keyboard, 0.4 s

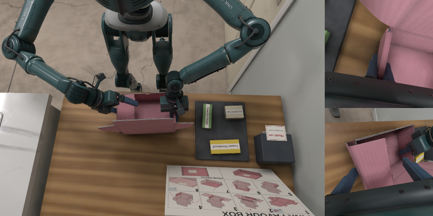R -173 817 282, 61 79 2, 79 -61 4, 108. L 28 896 249, 1 89 -45, -100 0 -4, 9. Base. Camera 920, -2 95 32, 100 3 0

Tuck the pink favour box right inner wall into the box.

R> a3 f4 j1 x27 L> x9
